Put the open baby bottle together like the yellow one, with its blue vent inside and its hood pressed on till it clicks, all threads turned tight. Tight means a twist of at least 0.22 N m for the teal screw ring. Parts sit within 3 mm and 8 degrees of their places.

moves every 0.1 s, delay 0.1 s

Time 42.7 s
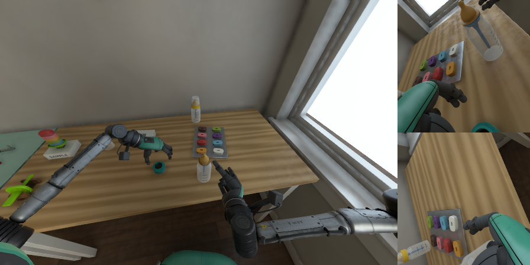C542 R523607319452494588559571537096t515488623i524606624m506607626r490540566l478539560e604567266 L453623342500600500407500463080t515501625i524406626m506406625r490460566l478461560e395582260 E504538

R507517502517480476500
R506517502518480477500
R506517503518480477500
R504518503518480477500e507496494
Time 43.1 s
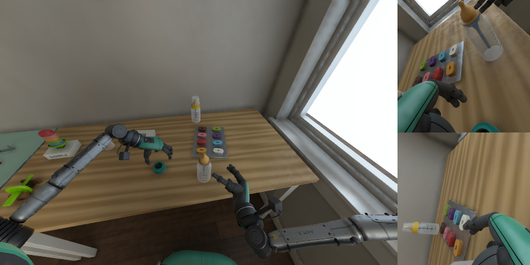C542 R524614320428494569563538568096t515488623i524606624m506607626r490540566l478539560e608564264 L453623342500600500407500463080t515501625i524406626m506406625r490460566l478461560e395582260 E504538

R502518505517481477500e506501490
R501518505516482478500e503502494
R498514506514485482500e500500501
R495510505511488486500e498501503
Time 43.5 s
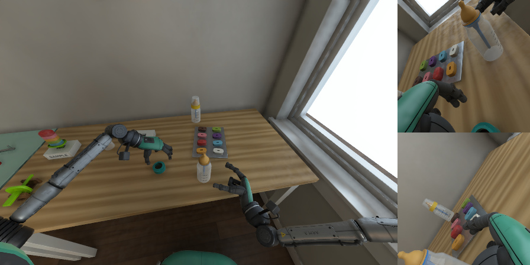C542 R524620321415504552552508585096t515488623i524606624m506607626r490540566l478539560e609564263 L453623342500600500407500463080t515501625i524406626m506406625r490460566l478461560e395582260 E504538

R495505504506494492500e499501501
hold
hold
R500499500500500500500
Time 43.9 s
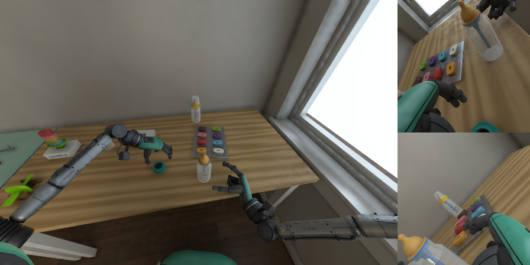C542 R522622322412507548548500588096t515488623i524606624m506607626r490540566l478539560e609564263 L453623342500600500407500463080t515501625i524406626m506406625r490460566l478461560e395582260 E504538

hold
R500500500
hold
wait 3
Rr500500501
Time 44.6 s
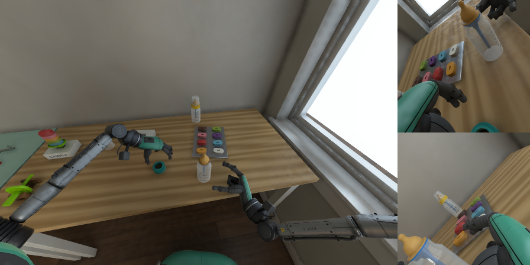C542 R522622322412507547548500588096t515488623i524606624m506607626r490540566l478539560e609564263 L453623342500600500407500463080t515501625i524406626m506406625r490460566l478461560e395582260 E504538

Ri499500500r500498512l501499504
Ri498500500m499500500r498512541l501501526
Ri498500500m498500500r497546554l497524546
Rr497564541l492559539
Rr499554515l492562517
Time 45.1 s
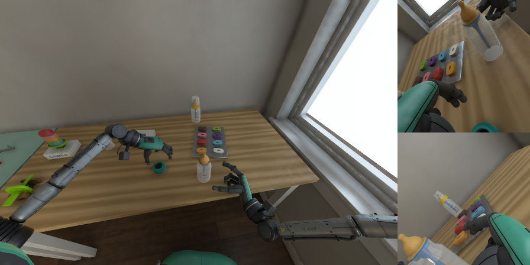C542 R522622322412507547548500588096t515488623i522606624m505607626r487564617l478548598e609564263 L453623342500600500407500463080t515501625i524406626m506406625r490460566l478461560e395582260 E504538

Rl497538499
Rr500510498l500514495
Rr500504499l500506497
Rl500505497
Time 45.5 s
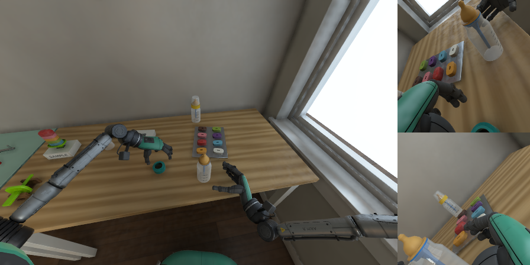C542 R522622322412507547548500588096t515488623i521606624m504607626r487606622l472602604e609564263 L453623342500600500407500463080t515501625i524406626m506406625r490460566l478461560e395582260 E504538

hold
hold
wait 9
R492499504 L495509500t500497500i500503500m500504500
R483498509 L491519500t500496500
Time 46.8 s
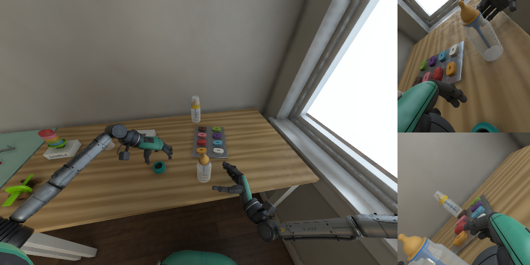C542 R522622322412507547548500588096t515488623i521606624m504607626r487607622l473602603e608564263 L453623342500600500407500463080t515501625i524406626m506406625r490460566l478461560e395582260 E504538

R476498513 L491528499t500496500
R473499514 L495530500t500496500m500502500r500500499l501500499
R472500514 L499528500500500501500t500499500m500501500r500500499l501500500
R473501514 L500521500t500498500i500501500m500502500
